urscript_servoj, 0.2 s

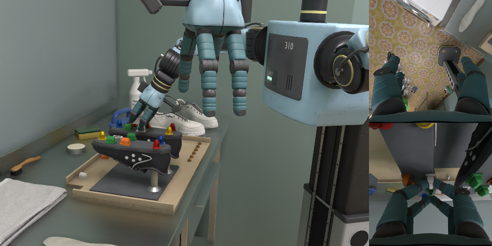R joints 86 67 -98 133 50 -85 7, 448 -263 1079, 45 -23 -86, 46 89 0, 4, tips 18 -9 130, 19 11 131, -19 5 128, -19 -5 128. L joints -11 128 21 93 -52 94 -75, 428 389 1312, 0 0 -100, 0 -100 0, 112, tips 19 66 131, 19 -66 131, -19 -66 131, -19 66 131. Torso joints 839. Base. Camera 574 853 1413, -23 -93 -28, -97 23 3
servoj([1.5053, 1.1670, -1.7161, 2.3139, 0.8806, -1.4889, 0.1273]) # right
rq_move(246) # right
set_thumb([0.018, -0.009, 0.130]) # right
set_index([0.019, 0.011, 0.131]) # right
set_middle([-0.019, 0.005, 0.128]) # right
set_ring([-0.019, -0.005, 0.128]) # right
servoj([-0.1921, 2.2404, 0.3602, 1.6217, -0.9087, 1.6320, -1.3075]) # left
rq_move(0) # left
set_thumb([0.019, 0.066, 0.131]) # left
set_index([0.019, -0.066, 0.131]) # left
set_middle([-0.019, -0.066, 0.131]) # left
set_ring([-0.019, 0.066, 0.131]) # left
set_torso([0.839])
set_base([0.000, 0.000, 0.0000])

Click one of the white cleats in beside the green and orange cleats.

servoj([1.4822, 1.1583, -1.7331, 2.2956, 0.8549, -1.4679, 0.1330]) # right
rq_move(255) # right
set_thumb([0.019, 0.020, 0.111]) # right
set_index([0.019, -0.032, 0.095]) # right
set_middle([-0.019, -0.031, 0.097]) # right
set_ring([-0.019, 0.031, 0.097]) # right
servoj([-0.2043, 2.2492, 0.3664, 1.6105, -0.9037, 1.6316, -1.3106]) # left
set_torso([0.838])
